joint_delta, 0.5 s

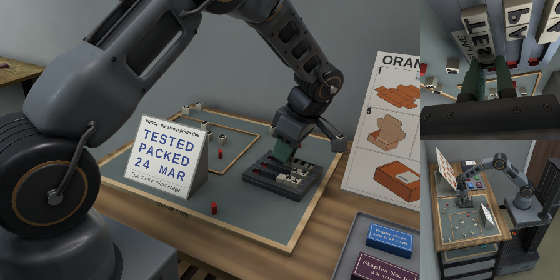R joints 20 44 88 19 54 -117, 549 -129 58, 2 27 -96, -100 8 1, 19. Torso joints 513. Base. Camera -141 -353 469, 75 45 -47, 52 -86 0

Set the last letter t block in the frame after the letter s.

R501507500501493497515 B500500500
